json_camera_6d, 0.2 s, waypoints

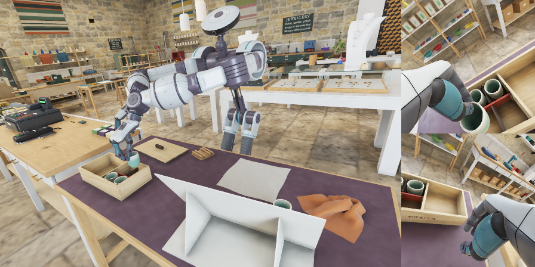R -421 -9 1184, 10 91 39, -89 26 -38, 24, tips 21 36 153, 29 80 154, 6 80 154. L -342 104 935, 10 92 39, 56 -37 74, 0, tips 20 -48 152, 25 -65 154, 6 -63 153. Base. Camera 1421, -11 -91 -39
{"right": {"position": [-0.421, -0.009, 1.184], "rotation": [0.454, 0.308, -0.836, -0.885, 0.263, -0.384], "gripper": 0.024, "thumb": [0.021, 0.036, 0.153], "index": [0.029, 0.080, 0.154], "middle": [0.006, 0.080, 0.154]}, "left": {"position": [-0.342, 0.104, 0.935], "rotation": [-0.819, -0.146, 0.555, 0.565, -0.374, 0.736], "gripper": 0.000, "thumb": [0.020, -0.048, 0.152], "index": [0.025, -0.065, 0.154], "middle": [0.006, -0.063, 0.153]}, "base": [0.000, 0.000, 0.000]}

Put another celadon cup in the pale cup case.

{"right": {"position": [-0.421, -0.010, 1.184], "rotation": [0.454, 0.309, -0.836, -0.886, 0.262, -0.384], "gripper": 0.024, "thumb": [0.021, 0.036, 0.153], "index": [0.029, 0.080, 0.154], "middle": [0.006, 0.080, 0.154]}, "left": {"position": [-0.340, 0.114, 0.938], "rotation": [-0.821, -0.166, 0.546, 0.564, -0.383, 0.732], "gripper": 0.000, "thumb": [0.026, -0.072, 0.142], "index": [0.028, -0.046, 0.146], "middle": [0.006, -0.058, 0.151]}, "base": [0.000, 0.000, 0.000]}
